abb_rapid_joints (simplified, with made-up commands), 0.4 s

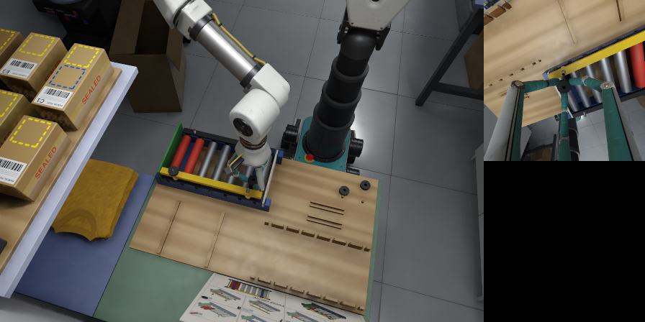R joints 102 48 -123 118 85 -64 -146, 509 -213 908, 0 1 -100, -82 -57 -1, 23, tips 0 -18 199, 15 9 199, -16 9 199. Torso joints 430. Base. Camera 921 -117 1765, -47 -14 -87, -26 96 -2
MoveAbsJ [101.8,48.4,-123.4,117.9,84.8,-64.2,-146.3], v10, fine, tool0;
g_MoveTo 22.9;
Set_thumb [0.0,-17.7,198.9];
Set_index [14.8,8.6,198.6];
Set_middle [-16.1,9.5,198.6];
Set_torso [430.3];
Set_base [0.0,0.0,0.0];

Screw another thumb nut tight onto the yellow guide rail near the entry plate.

MoveAbsJ [101.2,47.5,-122.2,113.1,88.6,-64.5,-151.1], v50, fine, tool0;
g_MoveTo 8.4;
Set_thumb [0.0,-2.9,194.4];
Set_index [-3.1,-3.7,190.9];
Set_middle [2.1,-3.6,190.8];
